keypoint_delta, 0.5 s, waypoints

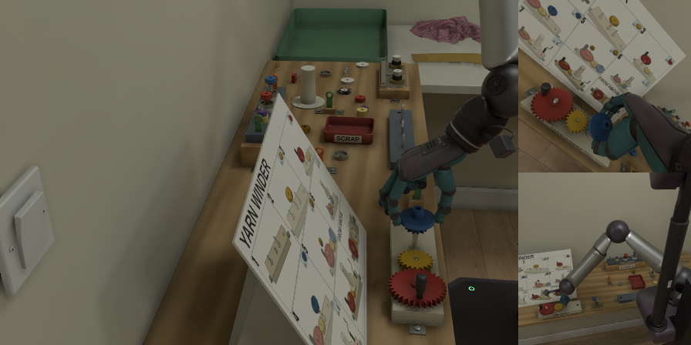R 232 582 903, -1 100 2, -100 -1 6, 50, tips 16 14 124, 24 80 125, 6 79 125, -10 42 57, -22 42 52. Base. Camera 673, -2 48 88, 100 3 0

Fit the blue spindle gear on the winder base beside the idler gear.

R500508499485500502514500500t500508499i500497500m500497499r500500500l501499501 B500500500
